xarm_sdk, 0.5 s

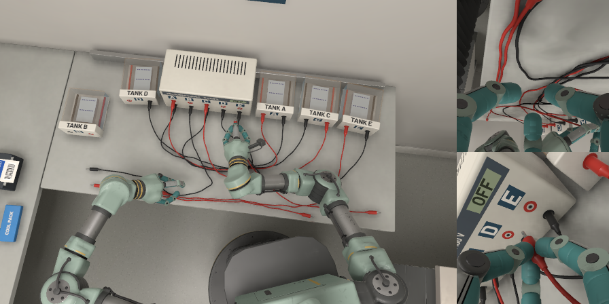R 618 12 90, 88 -16 -45, -45 5 -89, 5, tips 0 -8 146, 12 4 147, -10 4 147. L 462 250 84, 2 -64 -77, 86 40 -32, 26, tips 0 21 146, 18 -10 147, -18 -10 147. Base. Camera 250 121 1242, 24 -5 -97, -22 -97 0
right.set_servo_cartesian([617.8, 11.8, 89.7, -116.6, -1.7, -99.8])
right.set_gripper_position(31)
right.move_thumb(0.0, -7.9, 145.8)
right.move_index(12.0, 4.3, 146.7)
right.move_middle(-10.4, 3.7, 146.7)
left.set_servo_cartesian([462.5, 249.9, 83.5, -157.5, 34.1, 128.0])
left.set_gripper_position(155)
left.move_thumb(0.0, 21.0, 146.2)
left.move_index(18.4, -10.2, 146.7)
left.move_middle(-18.2, -10.4, 146.6)
base.move(0.0, 0.0, 0.0)

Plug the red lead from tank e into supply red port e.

right.set_servo_cartesian([641.4, -3.2, 72.5, -113.9, -0.1, -109.9])
right.set_gripper_position(0)
right.move_thumb(0.0, 3.4, 139.8)
right.move_index(-5.9, -3.3, 137.1)
right.move_middle(6.5, -3.8, 136.3)
left.set_servo_cartesian([455.5, 256.0, 86.9, -157.4, 34.1, 128.0])
left.set_gripper_position(153)
left.move_index(18.0, -10.1, 146.6)
left.move_middle(-18.0, -10.2, 146.5)
base.move(0.0, 0.2, 0.0)
